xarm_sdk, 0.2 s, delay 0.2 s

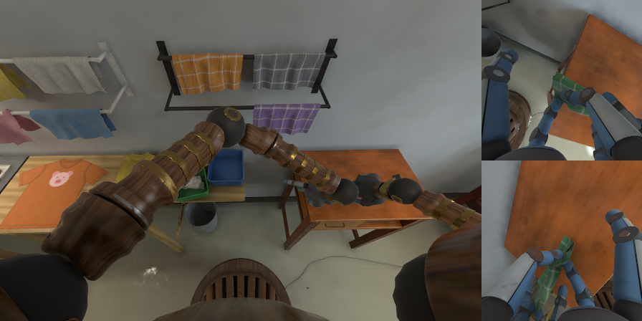R 501 -514 74, 47 1 -88, -83 33 -44, 0, tips 0 -11 178, 116 0 177, 0 9 177, -116 0 177. L 497 -322 73, 46 1 -89, 84 -33 43, 0, tips 0 9 177, 116 0 177, 0 -10 177, -115 0 177. Base. Head 0 55. Camera 108 -6 859, 58 0 -82, 0 -100 0
right.set_servo_cartesian([501.1, -514.3, 74.4, -153.5, 9.4, -107.0])
right.set_gripper_position(0)
right.move_thumb(0.0, -10.5, 177.7)
right.move_index(116.0, 0.0, 176.9)
right.move_middle(0.4, 8.8, 176.8)
right.move_ring(-116.0, 0.0, 177.2)
left.set_servo_cartesian([496.7, -322.1, 73.5, 154.0, -9.2, 73.1])
left.set_gripper_position(0)
left.move_thumb(0.0, 9.3, 177.3)
left.move_index(115.7, 0.0, 176.7)
left.move_middle(-0.2, -9.9, 176.9)
left.move_ring(-115.4, 0.0, 177.0)
base.move(0.0, 0.0, 0.0)
head.move(-0.1, 54.5)

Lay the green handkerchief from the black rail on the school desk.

right.set_servo_cartesian([461.3, -514.9, 52.5, -152.3, 9.8, -106.8])
right.move_thumb(0.0, -4.1, 173.9)
right.move_index(116.4, 0.0, 176.1)
right.move_middle(0.3, 0.8, 172.4)
right.move_ring(-116.0, 0.0, 177.1)
left.set_servo_cartesian([456.3, -322.4, 51.9, 152.8, -9.7, 73.3])
left.move_thumb(0.0, 3.8, 174.3)
left.move_index(116.6, 0.0, 176.8)
left.move_middle(-0.2, -2.3, 172.4)
left.move_ring(-116.2, 0.0, 177.0)
